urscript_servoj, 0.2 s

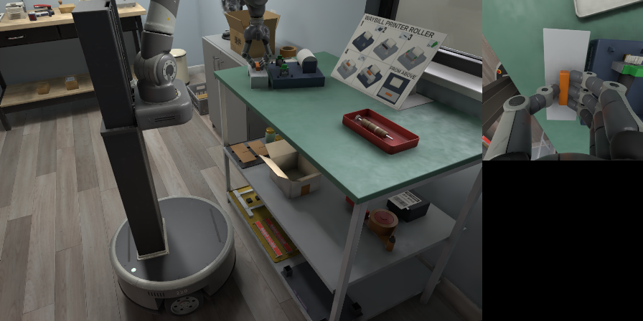R joints -45 21 -19 105 -9 65 16, 513 247 965, 0 0 -100, 98 -20 0, 12, tips 0 -16 173, 30 19 177, 0 19 177, -30 19 177. Torso joints 695. Base. Camera 49 -1201 1478, 20 80 -57, 96 -27 -3
servoj([-0.7788, 0.3620, -0.3387, 1.8271, -0.1657, 1.1390, 0.2742])
rq_move(235)
set_thumb([0.000, -0.016, 0.173])
set_index([0.030, 0.019, 0.177])
set_middle([0.000, 0.019, 0.177])
set_ring([-0.030, 0.019, 0.177])
set_torso([0.695])
set_base([0.000, 0.000, 0.0000])

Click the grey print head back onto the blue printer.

servoj([-0.7785, 0.3623, -0.3386, 1.8260, -0.1657, 1.1408, 0.2731])
rq_move(255)
set_thumb([0.000, 0.006, 0.162])
set_index([0.030, 0.007, 0.172])
set_middle([0.000, 0.004, 0.172])
set_ring([-0.030, 0.007, 0.172])
set_base([0.000, 0.000, -0.0001])
